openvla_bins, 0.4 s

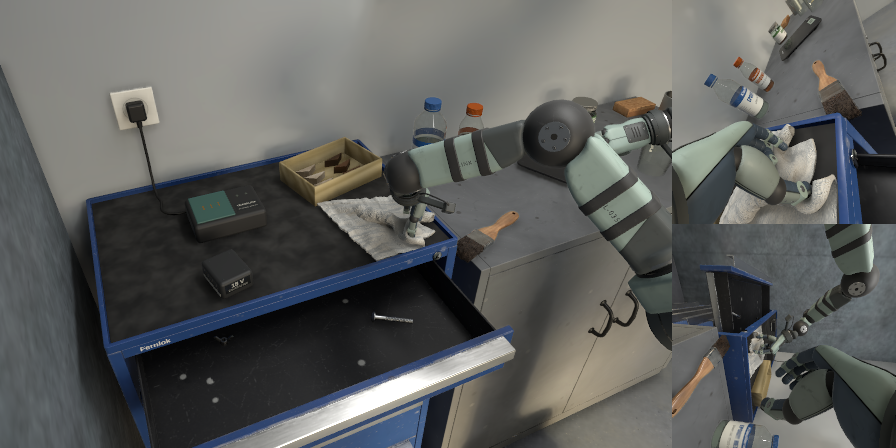R 481 -128 1024, -53 26 81, -81 11 -57, 31, tips 13 18 105, 18 61 105, 3 61 105, -11 61 102. L 163 2 1075, 0 80 60, -35 57 -75, 33, tips 13 -8 104, 13 -71 106, 5 -37 62, -8 -34 55. Camera 806, 0 -79 -61

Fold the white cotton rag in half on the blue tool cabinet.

128 128 128 128 128 128 98 128 128 128 128 128 128 128 128 128 128 128 128 123 113 118 128 124 125 104 128 128 128 128 128 128 128 128 128 128 128 128
